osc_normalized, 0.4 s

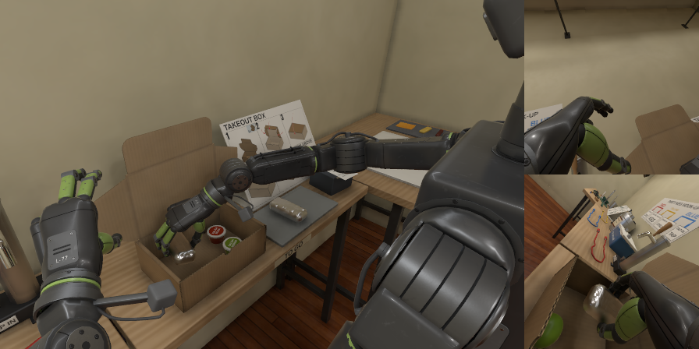R 551 213 891, 26 16 -95, 23 95 22, 50, tips 16 13 124, 24 78 126, 6 78 125, -10 42 56, -22 42 51. L 465 379 1128, 75 -56 -34, -41 1 -91, 89, tips 15 5 124, 24 -99 125, 6 -99 125, -10 -40 66, -21 -39 60. Base. Camera 23 506 1412, 59 -65 -49, -73 -68 2

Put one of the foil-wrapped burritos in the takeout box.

[0.003, -0.006, -0.335, 0.000, 0.000, 0.000, 0.26, 0.000, 0.000, 0.000, 0.000, 0.000, 0.000, 0.000, 0.000, 0.000, 0.000, 0.000, 0.000, 0.000, 0.000, 0.000, 0.000, 0.000, 0.000, 0.000, 0.000, 0.000, -0.83, 0.000, 0.000, 0.000, 0.000, 0.000, 0.000, 0.000, 0.000, 0.000, 0.000, 0.000, 0.000, 0.000, 0.000, 0.000, 0.000, 0.000, 0.000]
